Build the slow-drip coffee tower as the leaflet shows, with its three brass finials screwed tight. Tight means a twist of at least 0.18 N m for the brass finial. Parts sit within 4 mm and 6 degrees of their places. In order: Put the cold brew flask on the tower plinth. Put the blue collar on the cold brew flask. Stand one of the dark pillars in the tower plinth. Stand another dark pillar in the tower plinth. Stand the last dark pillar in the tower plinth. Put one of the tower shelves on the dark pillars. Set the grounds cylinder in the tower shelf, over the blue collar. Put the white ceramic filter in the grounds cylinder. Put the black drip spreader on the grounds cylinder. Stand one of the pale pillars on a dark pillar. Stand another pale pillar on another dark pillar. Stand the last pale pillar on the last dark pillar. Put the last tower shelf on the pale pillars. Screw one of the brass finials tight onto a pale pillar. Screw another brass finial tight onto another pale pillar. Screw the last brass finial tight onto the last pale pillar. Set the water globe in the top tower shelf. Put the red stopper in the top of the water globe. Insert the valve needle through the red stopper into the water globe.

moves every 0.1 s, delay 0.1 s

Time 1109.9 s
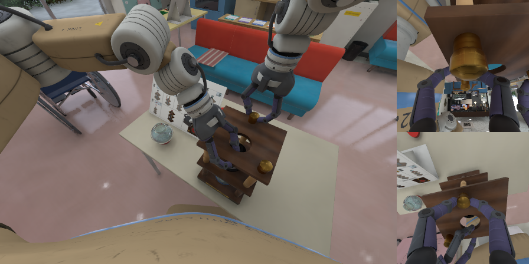C554 R540574319500600500558500419021t500482645i500519646e580489283 L521581291554577465554500584032t500523646i500474646e428526310 E504554

R500504499500556500500e502509507
R500504499499556500500e499505504
R499504499499555500500e499505504
R500503499500555500500e500503502
R500504499500556500500
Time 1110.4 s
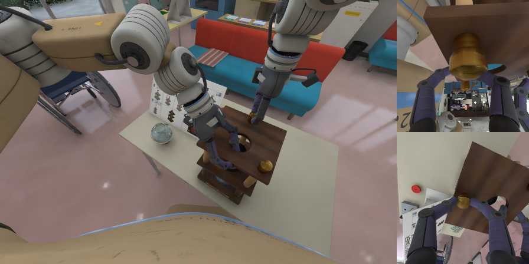C554 R540574320500600500465500406021t500482645i500520646e581491284 L521581291554577466554500584032t500523646i500474646e428526310 E504554

R500504498500556500500e500502502
R500504498500556500500e499502502
R500504499500555500500e499501501
R500504499499555500500e500504503
R500504499499556500500e500504503
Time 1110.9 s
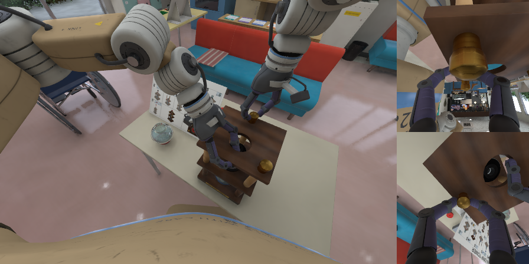C554 R540574319500600500403500477021t500482645i500519646e581491284 L521581291554577466554500584032t500523646i500474646e428526310 E504554

R500504499500556500500e500503503
R500504499500557500500e501505503
R500504499500556500500e500503502
R500504499500557500500e501505503
R500502499500545500500e501504503
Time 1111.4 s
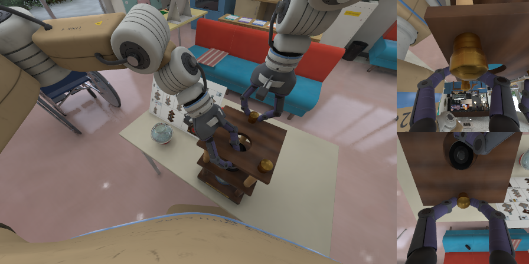C554 R540574319500600500427500569021t500482645i500519646e582491284 L521581291554577466554500584032t500523646i500474646e428526310 E504554

R501499499500524500500
R501498499
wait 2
Rt500511496i500483493
Rt500500499i500499500
Rt500498500i500502500
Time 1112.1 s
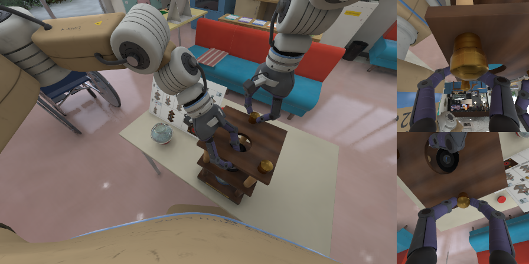C554 R540574319500600500451500587022t500482645i500520646e582492284 L521581290554577466554500584032t500523646i500474646e428526310 E504554

Rt500496500i500504500
Rt500494500i500506500
Rt500493500i500506500
Ri500504500
Rt500498500
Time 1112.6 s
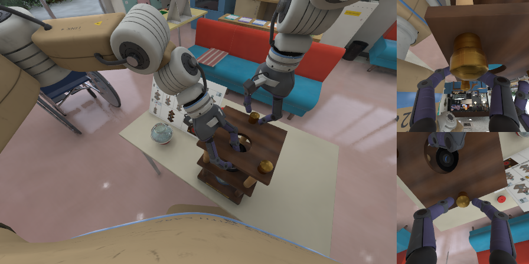C554 R540574319500600500452500587036t500473646i500526646e582492284 L521581290554577465554500584032t500523646i500474646e428526310 E504554

R499499499500488500500e497497498
R499499499500467500500
R499499498500451500500
R499498498500445500500
R500499499500445500500e493492495
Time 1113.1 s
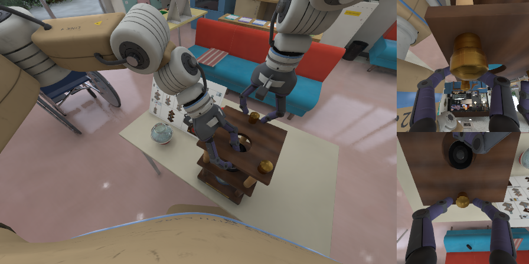C554 R540574319500600500416500555038t500472646i500527646e581490283 L521581290554577465554500584032t500523646i500474646e428526310 E504554

R500499499500444500500
R500499498500445500500
R499498499500445500500
R499498499500445500500e491492494
R499499499500445500500
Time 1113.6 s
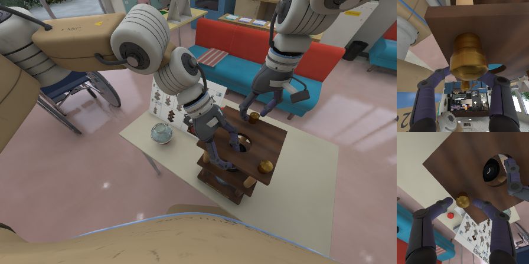C554 R540574319500600499408500461038t500472646i500527646e579486280 L521581290554577465554500584032t500523646i500474646e428526310 E504554

R500499499501445500500
R500499499501445500500e497499499
R500499498500444500500e500502502
R499499498500445500500
R499498499500446500500e499501502
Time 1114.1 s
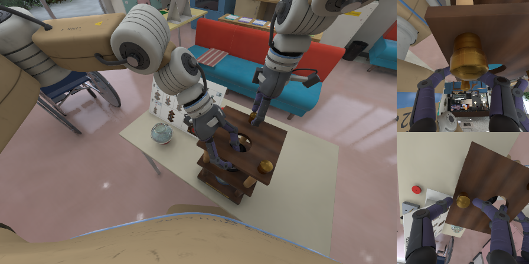C554 R540574319500600500482500402038t500472646i500527646e576483278 L521581290554577465554500584032t500523646i500474646e428526310 E504554

R499498499500445500500
R500499499500445500500e500503502
R500499499501444500500
R499499499501446500500e500502502
R499498498500446500500
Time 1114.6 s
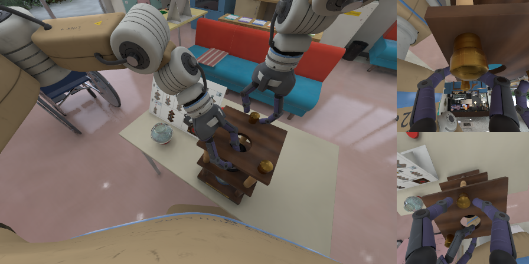C554 R540573319500600500572500430038t500472646i500527646e576483277 L521581290554577465554500584032t500523646i500474646e428526310 E504554

R500499498500444500500e499502503
R500499499500444500500
R500499499500445500500e499502502
R499498499500445500500e499502502
R500499499500445500500e500502502
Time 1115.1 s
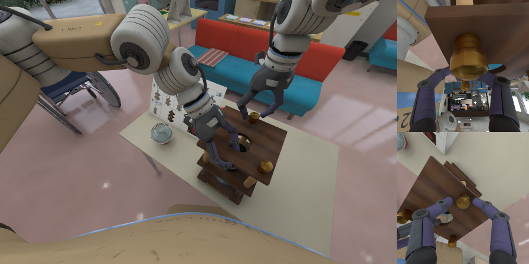C554 R540574319500600500598500521038t500472646i500527646e576483277 L521581290554577465554500584032t500523646i500474646e428526310 E504554

R499499499500445500500
R499499499500457500500
R500499499500478500500
hold
hold
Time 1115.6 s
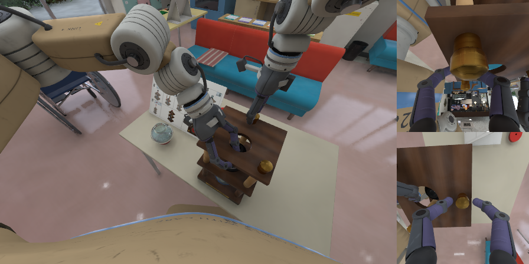C554 R540574319500600500561500579038t500472646i500527646e575482277 L521581290554577465554500584032t500523646i500474646e428526310 E504554

hold
Rt500504500i500496500
hold
Ri500496500
Rt500504500i500496500
Ri500496500
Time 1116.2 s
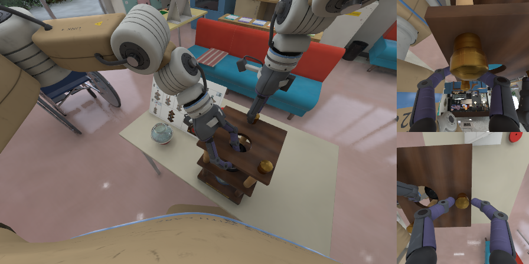C554 R540574319500600500562500579031t500476645i500524646e575482277 L521581290554577465554500584032t500523646i500474646e428526310 E504554

Rt500504500i500496500
Rt500499500i500496500
Ri500496500
Rt500504499i500495499
Rt500512496i500485494
Rt500512497
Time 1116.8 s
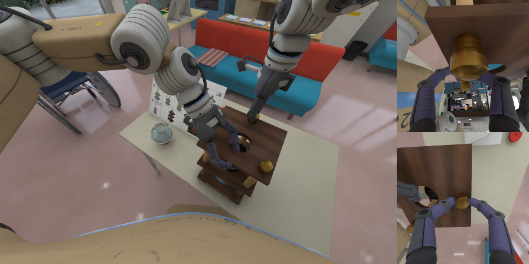C554 R540574319500600500562500579024t500478646i500519646e575482277 L521581290554577465554500584032t500523646i500474646e428526310 E504554

hold
R499500498t500511497i500485495
R500502498i500484494 Lt500478491i500534485
R500504499501512500500t500511496
R500503499500533500500t500513495i500480492
R500503499500549500500t500516494i500477490
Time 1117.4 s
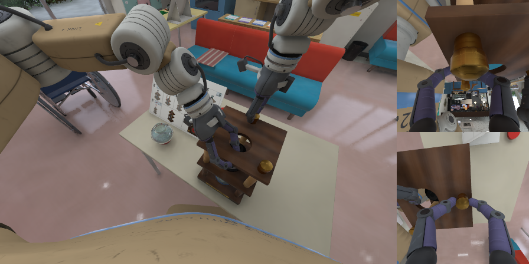C554 R540574320500600501570500571021t500480645i500518646e575482277 L521581291554577466554500584032t500523646i500474646e428526310 E504554

R500503499500555500500t500518493i500474488
R500503498500556500500t500520492i500472486
R500503498500555500500t500521491i500469485
R500503498499556500500
R500502499499557500500i500470486
